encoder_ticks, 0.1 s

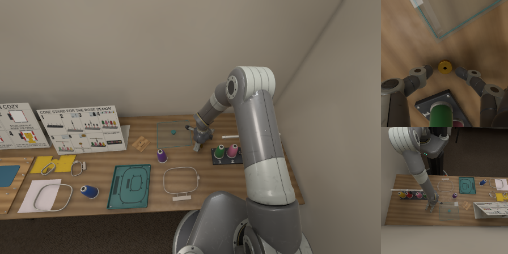R joints -31 60 11 101 -33 25 57, 461 337 39, 0 0 -100, 100 -3 0, 41, tips 0 -33 176, 30 125 157, 0 31 178, -30 125 157. Torso joints 906. Base. Head 26 57. Camera 3 187 981, 49 24 -84, 44 -90 0
1694,2736,2172,3193,1672,2330,2699,41,0,-33,176,30,125,157,0,31,178,-30,125,157,906,0,0,2048,2342,2700

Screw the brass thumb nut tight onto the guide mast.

1688,2757,2165,3181,1673,2317,2706,33,0,-28,175,30,123,159,0,24,177,-30,124,158,906,0,0,2048,2341,2700
